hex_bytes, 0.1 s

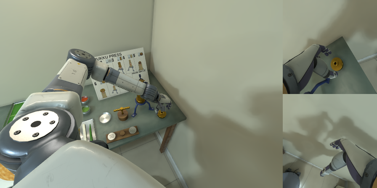R 306 169 -17, 0 100 0, 93 0 37, 96, tips 15 -12 123, 21 106 124, 4 106 125, -13 107 122, -28 104 102. L 135 624 441, 0 100 0, -88 0 -48, 72, tips 15 -3 125, 24 -90 125, 6 -90 125, -10 -41 66, -22 -40 59. Base. Head 39 47. Camera 685, 0 74 68, 100 0 0

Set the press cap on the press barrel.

80080080080080080000080080080080080080080080080080080080080080080080080081A800800800419800800800800800800800800800800800800800800800800800800800800
